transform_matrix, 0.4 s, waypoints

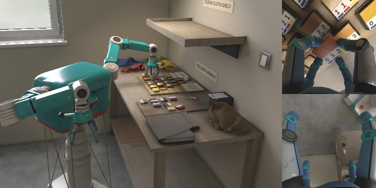R 418 -317 956, 0 1 -100, 0 100 1, 126, tips 0 -73 123, 72 0 123, 0 72 123, -72 0 123. L 85 746 877, 1 0 -100, 75 -66 0, 41, tips 0 27 123, 27 0 122, 0 -27 122, -27 0 122. Base. Camera 1274 -1111 1623, -53 76 -38, 82 58 1
right matrix: -1.000 0.001 0.003 0.418 0.001 1.000 0.010 -0.317 -0.003 0.010 -1.000 0.956; gripper: 0.126; thumb: 0.000 -0.073 0.123; index: 0.072 0.000 0.123; middle: 0.000 0.072 0.123; ring: -0.072 0.000 0.123
left matrix: 0.664 0.748 0.008 0.085 0.748 -0.664 0.003 0.746 0.008 0.004 -1.000 0.877; gripper: 0.041; thumb: 0.000 0.027 0.123; index: 0.027 0.000 0.122; middle: 0.000 -0.027 0.122; ring: -0.027 0.000 0.122
base: 0.000 0.000 0.000

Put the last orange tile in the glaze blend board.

right matrix: -1.000 0.000 0.003 0.418 0.000 1.000 0.010 -0.317 -0.003 0.010 -1.000 0.956
left matrix: 0.670 0.743 0.008 0.052 0.743 -0.670 0.003 0.751 0.007 0.004 -1.000 0.871; gripper: 0.026; thumb: 0.000 0.018 0.119; index: 0.013 0.000 0.117; middle: 0.000 -0.013 0.117; ring: -0.013 0.000 0.117
